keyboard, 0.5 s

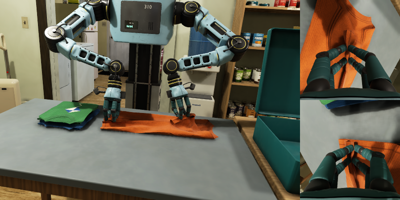R -147 376 890, -5 92 -39, 14 39 91, 0, tips 19 3 129, 19 15 130, -19 11 130, -19 -3 131. L 171 350 912, 32 90 -30, 28 -39 -88, 0, tips 18 1 130, 19 -14 130, -19 -14 130, -19 2 131. Base. Camera 413, 2 30 95, 100 -6 0

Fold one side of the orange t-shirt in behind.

R> f6 w2 k4 j1 L> f20 w11 k7 q2 j5
